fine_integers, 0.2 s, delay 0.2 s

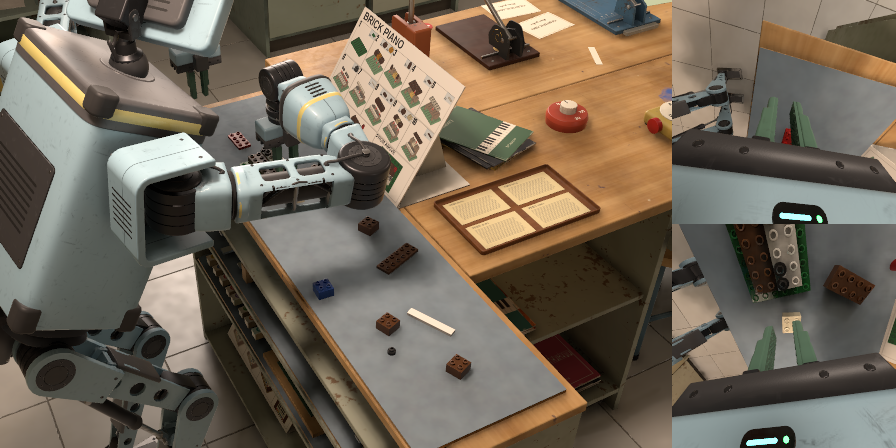R 428 -40 890, 1 0 -100, 99 -11 1, 23. L 429 333 895, 0 0 -100, 99 -13 0, 18. Base. Camera -414 -1357 1993, 46 62 -63, 80 -60 0
42779,-4042,89020,23350,20922,149,2324,42909,33293,89475,-23566,-20763,-1,1783,0,0,0

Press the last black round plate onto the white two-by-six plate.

40631,-13810,88954,23239,21027,5,2324,42910,33276,89504,-23562,-20752,1,1783,-2,0,0
